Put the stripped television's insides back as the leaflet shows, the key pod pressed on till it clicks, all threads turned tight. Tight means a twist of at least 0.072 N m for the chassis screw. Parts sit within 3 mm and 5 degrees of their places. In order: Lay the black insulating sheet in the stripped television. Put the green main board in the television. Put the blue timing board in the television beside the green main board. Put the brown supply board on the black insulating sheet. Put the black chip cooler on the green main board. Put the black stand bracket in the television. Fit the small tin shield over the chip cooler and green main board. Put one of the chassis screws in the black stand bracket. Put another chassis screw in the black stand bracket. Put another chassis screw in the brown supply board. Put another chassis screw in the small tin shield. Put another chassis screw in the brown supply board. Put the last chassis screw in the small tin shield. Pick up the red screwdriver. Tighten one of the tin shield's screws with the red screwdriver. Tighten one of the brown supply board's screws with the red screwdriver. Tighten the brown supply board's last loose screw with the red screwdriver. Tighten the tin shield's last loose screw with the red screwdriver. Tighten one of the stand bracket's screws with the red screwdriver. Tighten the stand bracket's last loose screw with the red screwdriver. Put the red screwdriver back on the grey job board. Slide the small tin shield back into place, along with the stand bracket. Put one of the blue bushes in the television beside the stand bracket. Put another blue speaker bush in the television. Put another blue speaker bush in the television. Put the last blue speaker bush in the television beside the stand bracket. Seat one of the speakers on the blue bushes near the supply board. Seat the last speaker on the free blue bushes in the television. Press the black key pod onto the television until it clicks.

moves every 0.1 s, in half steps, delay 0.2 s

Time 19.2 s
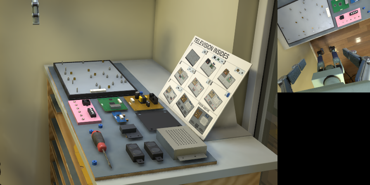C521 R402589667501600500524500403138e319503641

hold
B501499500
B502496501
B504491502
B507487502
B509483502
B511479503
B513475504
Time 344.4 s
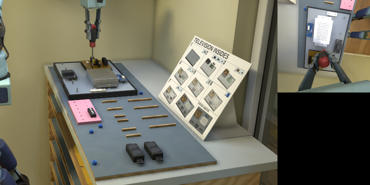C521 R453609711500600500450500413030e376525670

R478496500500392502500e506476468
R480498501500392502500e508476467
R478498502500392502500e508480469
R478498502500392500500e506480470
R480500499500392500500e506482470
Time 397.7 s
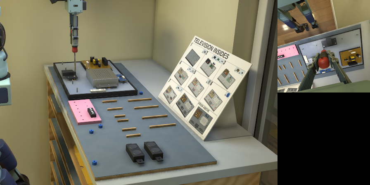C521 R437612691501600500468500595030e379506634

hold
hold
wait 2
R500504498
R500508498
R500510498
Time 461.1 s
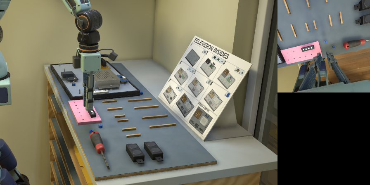C521 R466641578500600500533500406022e410512610

R508540473498502500503
R502524494
R500510500
R500502500500500498500
hold
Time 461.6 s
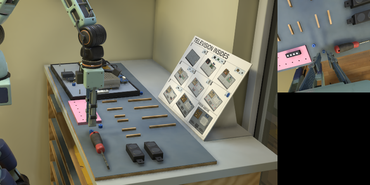C521 R468649571500600500531500405025e418517607

hold
hold
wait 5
R500510500
R500520500
R502528500500498500500
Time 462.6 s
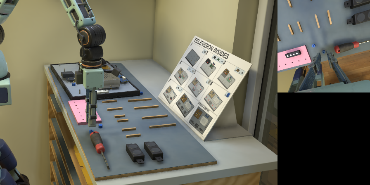C521 R468650571500600500531500405025e418517607

R502528500
R500524500
R500518500
R500510500
hold
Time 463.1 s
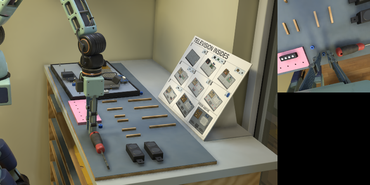C521 R468657571500600500532500405025e423520605

hold
R500500500500500500483
hold
hold
hold
hold
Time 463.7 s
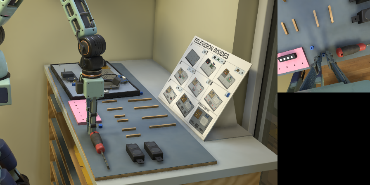C521 R468657571500600500532500405014e423520605

hold
R500500500500500500494
hold
hold
hold
hold
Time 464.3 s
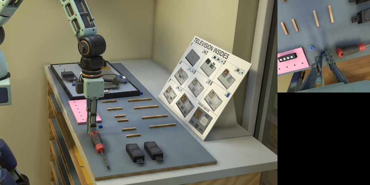C521 R468657571500600500532500405013e423520605

R500490500
R500476502
R498458504
R495444512
R490438533
R486440555500498502500
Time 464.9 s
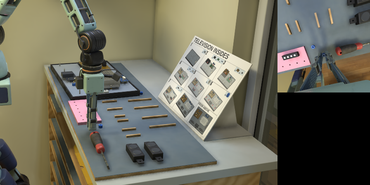C521 R468650571501600500532499405013e417516607

R480458580
R477480594500498502500
R475494602500498500500
R475498602502498500500
R473500602
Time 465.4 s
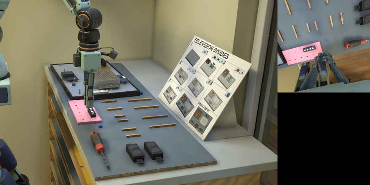C521 R463639591501600499533499406013e401508615

R473500604502498502500
R473500602
R473500604500498500500
R475500602502496500500
R475502600
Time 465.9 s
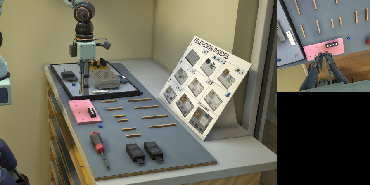C521 R456639620500600499534499406013e393506620

R475510598
R478518588
R486524559502498500500
R492528533
R497522514
